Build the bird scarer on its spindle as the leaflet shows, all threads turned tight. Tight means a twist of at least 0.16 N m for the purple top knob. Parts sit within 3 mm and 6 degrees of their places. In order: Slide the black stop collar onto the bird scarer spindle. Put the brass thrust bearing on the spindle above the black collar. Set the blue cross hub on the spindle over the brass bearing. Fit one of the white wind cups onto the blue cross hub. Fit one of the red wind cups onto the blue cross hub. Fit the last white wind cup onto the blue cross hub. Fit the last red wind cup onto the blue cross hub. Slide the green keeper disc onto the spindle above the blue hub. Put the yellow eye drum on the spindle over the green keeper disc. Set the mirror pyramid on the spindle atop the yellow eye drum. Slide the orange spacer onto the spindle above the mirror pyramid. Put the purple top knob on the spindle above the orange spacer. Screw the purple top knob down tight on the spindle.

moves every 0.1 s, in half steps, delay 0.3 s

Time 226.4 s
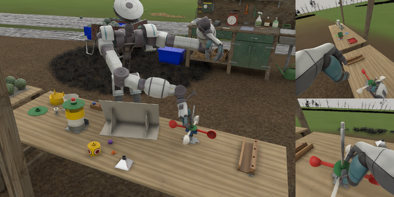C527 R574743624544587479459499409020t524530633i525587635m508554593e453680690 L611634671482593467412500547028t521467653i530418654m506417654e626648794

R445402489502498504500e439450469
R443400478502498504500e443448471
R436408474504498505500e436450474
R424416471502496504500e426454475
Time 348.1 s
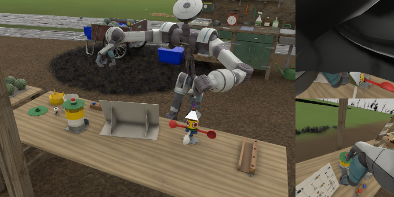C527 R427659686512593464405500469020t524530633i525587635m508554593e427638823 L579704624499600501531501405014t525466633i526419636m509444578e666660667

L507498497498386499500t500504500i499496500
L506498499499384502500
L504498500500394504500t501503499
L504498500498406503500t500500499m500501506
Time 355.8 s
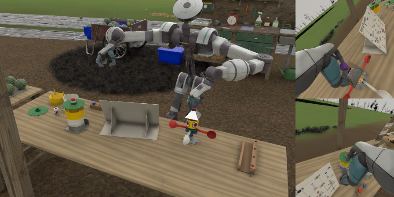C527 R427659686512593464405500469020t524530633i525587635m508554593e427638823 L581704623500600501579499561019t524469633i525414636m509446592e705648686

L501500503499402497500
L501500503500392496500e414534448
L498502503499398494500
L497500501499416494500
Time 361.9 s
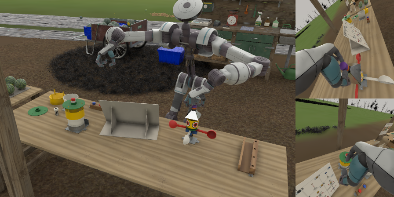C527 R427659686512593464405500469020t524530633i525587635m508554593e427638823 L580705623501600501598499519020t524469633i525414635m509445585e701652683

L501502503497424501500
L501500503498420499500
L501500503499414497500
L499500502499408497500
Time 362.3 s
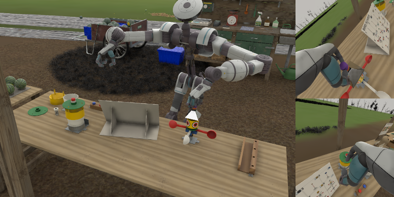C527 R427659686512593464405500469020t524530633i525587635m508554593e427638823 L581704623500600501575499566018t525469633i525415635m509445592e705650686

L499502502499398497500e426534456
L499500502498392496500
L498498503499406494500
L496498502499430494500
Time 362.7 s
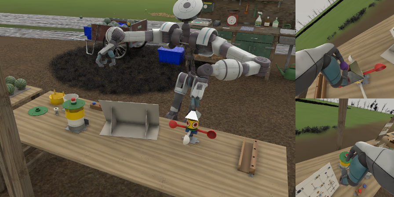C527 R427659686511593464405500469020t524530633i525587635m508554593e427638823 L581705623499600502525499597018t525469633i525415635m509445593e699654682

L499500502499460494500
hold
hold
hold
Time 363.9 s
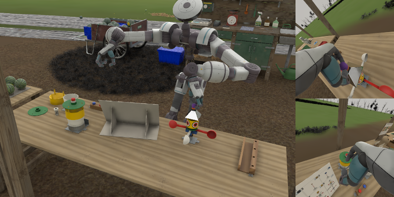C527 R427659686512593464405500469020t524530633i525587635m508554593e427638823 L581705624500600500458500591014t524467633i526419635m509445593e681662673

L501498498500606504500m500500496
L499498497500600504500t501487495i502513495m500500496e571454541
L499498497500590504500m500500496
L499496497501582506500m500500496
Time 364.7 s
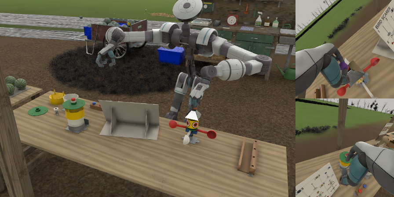C527 R427659686512593464405500469020t524530633i525587635m508554593e427639823 L581705623501600500565499576011t524465633i526421635m509446585e704650685

L497498501501576503500
L497498501502582501500m500498498
L496498502502586501500e444522465
L501500503500480500500t494488496i503515493m500499499
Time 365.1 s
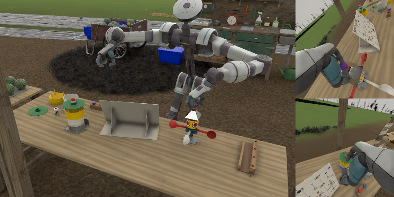C527 R427659686511593464405500469020t524530633i525587635m508554593e427639823 L580705623500600500594500534011t527464633i526420635m509446580e704650685

hold
L505498496
hold
hold
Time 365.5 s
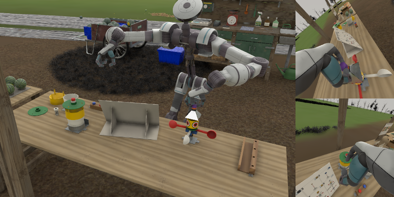C527 R427659686511593464405500469020t524530633i525587635m508554593e427638823 L580705623500600500600500495012t530465633i526421635m509444578e698652681

L501500491500510500500
L501500491500522500500
L501500491502532501500
L501500491502536501500
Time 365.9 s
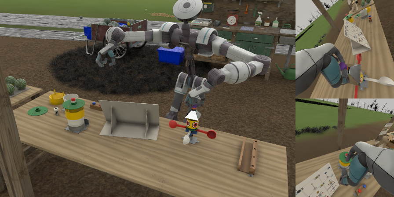C527 R427659686512593464405500469020t524530633i525587635m508554593e427638823 L580705624500600499599500515012t525464633i527421635m509444578e702650683

L501500491502530501500
L500500493500520500500
L502500494500510500500
Lt494488495i503514493
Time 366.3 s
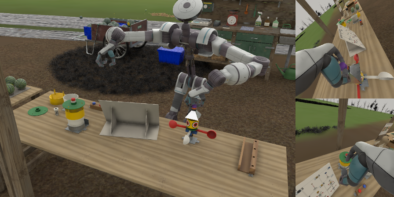C527 R427659686511593464405500469020t524530633i525587635m508554593e427638823 L580705623500600499600500495012t528464633i526421636m509444578e699652681

hold
hold
L499502497500500500500
hold
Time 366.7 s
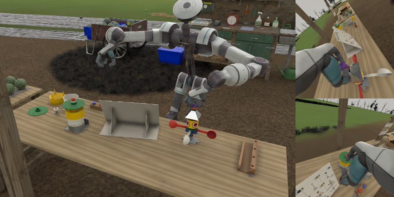C527 R427659686512593464405500469020t524530633i525587635m508554593e427638823 L580705623499600499599500487012t529464633i526421636m509444578e697653680

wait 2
Lt496490496i502513494
Lt497495498i501506497
Lt499500500i500500501
Lt500501500i500499500
hold
Lt499501500i500499499
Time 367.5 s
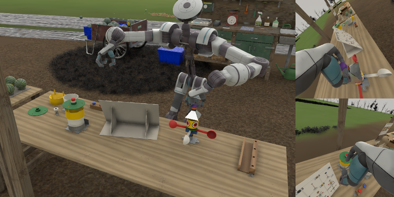C527 R427659686512593464405500469020t524530633i525587635m508554593e427638823 L580705624499600498599501487012t529465633i526421635m509444578e697653681

Lt499502500i500498500
L501500498t498506500i500494500m500501502
Lt496506500i499493500m500501507
Lt495504500i499496499
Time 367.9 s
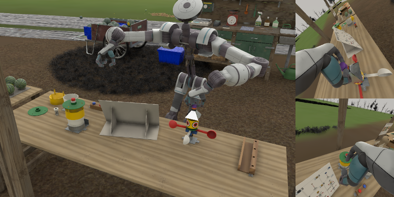C527 R427659686512593464405500469020t524530633i525587635m508554593e427638823 L580705623499600498599501486015t530466633i526419635m509444578e697653680

Lt497500500m500500507
Lt498498500m500500507
Li500501500m500500507
hold
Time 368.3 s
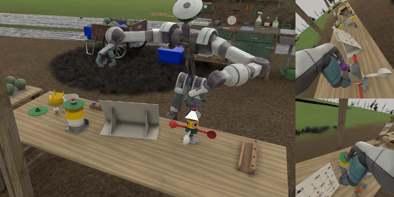C527 R427659686512593464405500469020t524530633i525587635m508554593e427638823 L580705623499600499599501487023t525472633i525412635m509445585e697653680

hold
hold
hold
L500498500501502498500
hold
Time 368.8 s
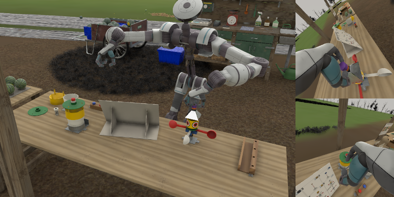C527 R427659686512593464405500469020t524530633i525587635m508554593e427638823 L580705623499600499599500487021t524471633i525413635m509445592e697653681

hold
hold
Lt500501500i500498500
Lt500503500i500497500
hold
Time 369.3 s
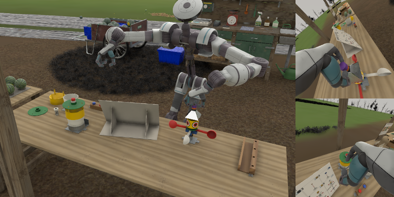C527 R427659686512593464405500469020t524530633i525587635m508554593e427638823 L580705623500600499599500486021t524471633i525413635m509445592e696653680

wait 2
L501498498
L499494497
L499486497
L501478498
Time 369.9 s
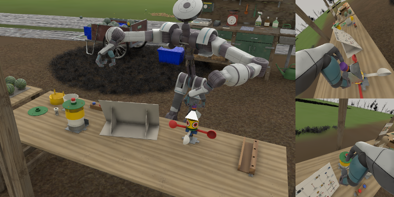C527 R427659686512593464405500469020t524530633i525587635m508554593e427638823 L580705623500600499599500486025t524473633i525411635m509445592e696653680

L500460500502496501500
L496442502504490500500
L474444507507476500500
L443462516512462500500
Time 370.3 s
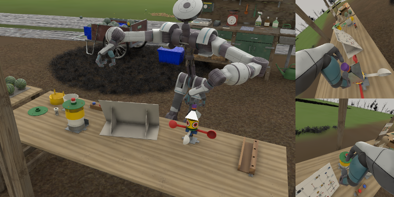C527 R427659686512593464405500469020t524530633i525587635m508554593e427638823 L580701623500600499599500486025t524473633i525411635m509445592e696653680

L418480524514452500500
L408482525516446501500e468498480
L414482524515448502500
L426480524513456506500
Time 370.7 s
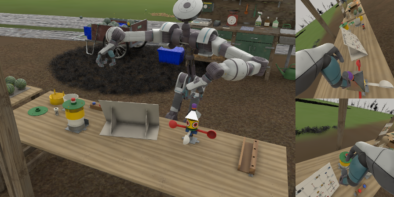C527 R427659686511593464405500469020t524530633i525587635m508554593e427638823 L573692625499600506600501506025t524473633i525411635m509445592e695651679

L443484519508468505500
L461490513505480503500
L479496508502490501500
hold
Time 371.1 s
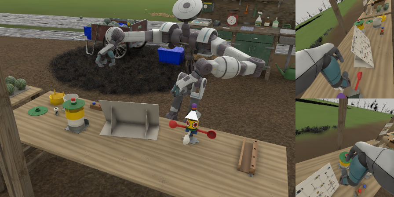C527 R427659686512593465405500469020t524530633i525587635m508554593e427638823 L556688630494599515592500539025t524473633i525411635m509445592e688651675

hold
hold
L500500500
hold
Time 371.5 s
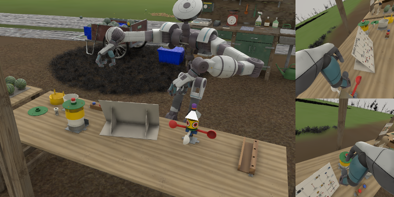C527 R427659686512593464405500469020t524530633i525587635m508554593e427638823 L552687632492598516589500545025t524473633i525411635m509445592e685652673

hold
hold
hold
hold
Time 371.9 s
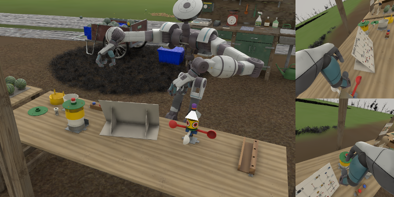C527 R427659686512593464405500469020t524530633i525587635m508554593e427638823 L552687632492598516589500545025t524473633i525411635m509445592e685652673

hold
hold
hold
hold
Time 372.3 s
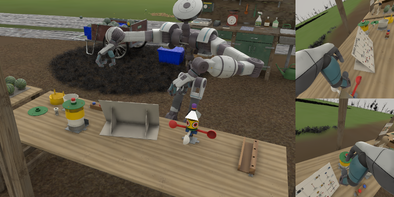C527 R427659686512593464405500469020t524530633i525587635m508554593e427638823 L552687632492598516589500545025t524473633i525411635m509445592e685652673

done
